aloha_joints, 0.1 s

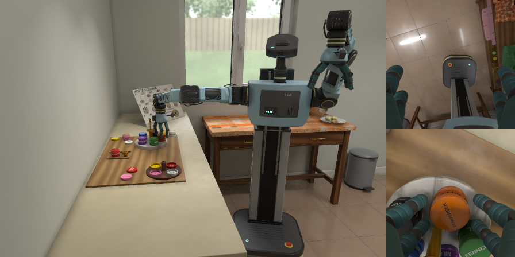R joints 101 45 95 95 84 77 2, 37 -667 72, 0 0 -100, 78 63 0, 55, tips 19 -35 131, 19 35 131, -19 35 131, -19 -36 131. L joints 145 2 -139 41 -25 111 -64, 499 115 454, 0 0 -100, 0 -100 0, 112, tips 19 66 131, 19 -66 131, -19 -66 131, -19 66 131. Torso joints 642. Base. Camera 1578 -213 605, -94 -16 -30, -16 99 0
[2.536, 0.031, -2.419, 0.712, -0.437, 1.933, -1.119, 1.00, 0.019, 0.066, 0.131, 0.019, -0.066, 0.131, -0.019, -0.066, 0.131, -0.019, 0.066, 0.131, 1.758, 0.790, 1.659, 1.661, 1.464, 1.343, 0.033, 0.49, 0.019, -0.035, 0.131, 0.019, 0.035, 0.131, -0.019, 0.035, 0.131, -0.019, -0.036, 0.131, 0.642, 0.000, 0.000, 0.000]

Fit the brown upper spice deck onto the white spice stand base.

[2.536, 0.032, -2.419, 0.712, -0.437, 1.932, -1.119, 1.00, 0.019, 0.066, 0.131, 0.019, -0.066, 0.131, -0.019, -0.066, 0.131, -0.019, 0.066, 0.131, 1.763, 0.784, 1.640, 1.667, 1.459, 1.358, 0.036, 0.48, 0.018, -0.035, 0.131, 0.019, 0.035, 0.131, -0.019, 0.035, 0.131, -0.019, -0.035, 0.131, 0.642, 0.000, 0.000, 0.000]
